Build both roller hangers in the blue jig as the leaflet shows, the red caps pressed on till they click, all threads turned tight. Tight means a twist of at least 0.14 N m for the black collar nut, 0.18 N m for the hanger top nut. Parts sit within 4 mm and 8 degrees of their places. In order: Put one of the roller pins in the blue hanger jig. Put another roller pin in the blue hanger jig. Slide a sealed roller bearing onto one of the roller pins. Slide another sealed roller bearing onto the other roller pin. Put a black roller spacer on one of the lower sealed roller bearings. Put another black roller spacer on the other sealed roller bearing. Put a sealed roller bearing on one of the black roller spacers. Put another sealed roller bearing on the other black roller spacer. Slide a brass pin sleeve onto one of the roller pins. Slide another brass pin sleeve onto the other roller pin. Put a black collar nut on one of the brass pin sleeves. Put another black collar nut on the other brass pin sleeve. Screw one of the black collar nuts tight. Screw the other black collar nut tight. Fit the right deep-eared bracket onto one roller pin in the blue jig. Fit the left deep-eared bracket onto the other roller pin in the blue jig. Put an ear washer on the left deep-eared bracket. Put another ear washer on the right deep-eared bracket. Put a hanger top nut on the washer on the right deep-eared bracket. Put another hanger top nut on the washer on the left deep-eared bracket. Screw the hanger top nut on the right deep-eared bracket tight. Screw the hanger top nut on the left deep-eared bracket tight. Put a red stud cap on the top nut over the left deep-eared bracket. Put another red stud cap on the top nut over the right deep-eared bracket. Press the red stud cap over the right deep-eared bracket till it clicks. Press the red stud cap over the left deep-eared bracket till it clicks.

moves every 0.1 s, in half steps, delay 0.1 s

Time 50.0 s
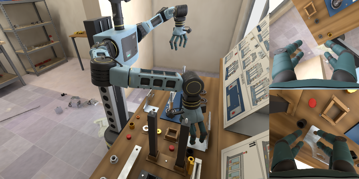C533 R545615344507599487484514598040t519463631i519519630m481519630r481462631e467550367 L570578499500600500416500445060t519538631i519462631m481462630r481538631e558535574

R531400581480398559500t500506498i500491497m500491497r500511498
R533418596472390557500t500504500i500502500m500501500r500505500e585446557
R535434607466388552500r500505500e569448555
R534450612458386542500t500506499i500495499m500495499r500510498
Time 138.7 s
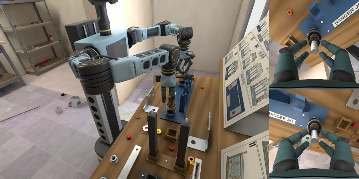C533 R529603386501600500498500400032t519476631i519524631m481523630r481478630e466544343 L566603457501600500411501454034t518525631i519475632m481477631r481524631e551553532

R508498481498354500500 L486498482498356500500m500499500
R512500484500354500500 L490500481498358500500
R515500487500356500500 L495500478498358500500
R519498490498356500500 L499498477500358500500
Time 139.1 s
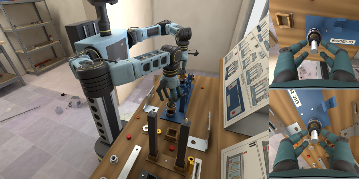C533 R531603383501600500564500423032t519476631i519524631m481524631r481476631e466546342 L564603455501600500463500407034t518525631i519475632m481476631r481525631e551551530

R520500494498356500500e515506508 L503498478500358500500
R517498498498380500500e516500510 L504498482500380500500
R510498500500422500500 L502500490498424500500
hold
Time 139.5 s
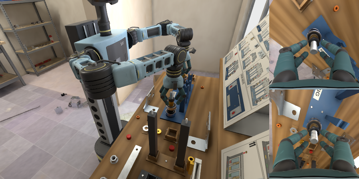C533 R534603382500600500600500501032t519476631i519524631m481524631r481476631e468547343 L564602451500600500547500412034t518525631i519475632m481476631r481525631e552551527

hold
L498498500500496500500
R498500500
hold
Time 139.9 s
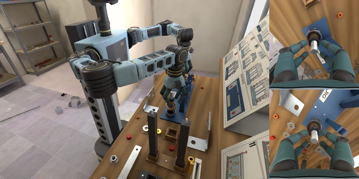C533 R535602382500600500598500518032t519476631i519524631m481524631r481476631e468547344 L564603451500600500560500420034t518525631i519475632m481476631r481525631e553551526

Rt500505500i500494500m500495500r500505500 L498498501500502500500t500494500i500506500m500505500r500494500
R496500499500508500500 L498498501500510500500
R496500499500518500500t500505500i500494500m500495500r500505500 L497498503500518500500t500494500i500506500m500505500r500494500
R494500499500524500500t500504499i500492498m500493498r500507498 L497498503500524500500t500498499i500503499m500501499r500498499
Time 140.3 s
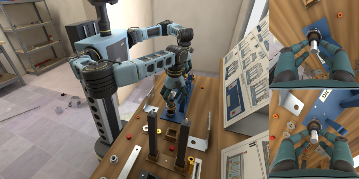C533 R535603382500600500599500517026t519479631i519521632m481521631r481479631e468547344 L564602450500600500559500420026t518521631i519478632m481479631r481521631e553551526

R494500501500532500500t500514494i500477490m500479491r500521491 L497498505500532500500t500493497i500512496m500510497r500490496
R487500501500562500500t500522490i500466481m500469483r500531483 L493500511500562500500t500487495i500521491m500519493r500481492
R483498504500598500500t500520491i500469483m500476487r500524487 L492500515500594500500t500485494i500524489m500521491r500479491
R478498507500624500500t500517493i500472486m500489494r500511494 L494498519500620500500t500484494i500525489
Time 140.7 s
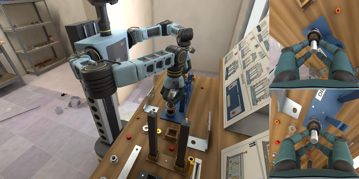C533 R534603381500600500600500498021t519481630i519518631m481506626r481494626e467547343 L564603451500600500543500410022t518518631i519480631m481488629r481511628e552551527

R477498509500636500500t500515494i500475488m500491496r500509496 L497498522500632500500t500485495i500523491m500508497r500493497
R480498514500640500500t500514495i500477490m500493497r500507497e496490499 L501498523500638500500t500487496i500521492m500505498r500495498
R484498517500640500500t500513495i500478490m500494497r500506497e500486502 L505498522500640498500t500488496i500519493m500504499r500496499
R487498520500640500500t500512496i500479491m500495498r500505498e505486505 L510498521500640498500t500489497i500518494m500503499r500497499
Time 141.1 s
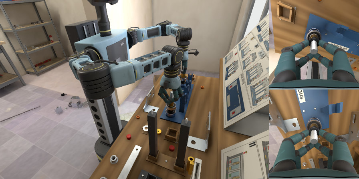C533 R531603383500600500574500432021t518481630i519518631m481506626r481494626e466546342 L564603454500600500475500403021t518518631i519481631m481493627r481505626e551553530

R491498522500640500500i500480492e505488505 L512498519500638500500t500491497i500516495m500501500r500499500
R495498523500642500500t500512496m500496498r500504498e507490506 L515498514502638500500t500492497i500514495m500499500r500501500
R498498524500642500500t500511496i500481492e512490509 L518498510502640500500t500493498i500512496m500498501r500502501
R503498521500642500500e516490512 L519498506500640500500t500494498i500511497m500497501r500503501
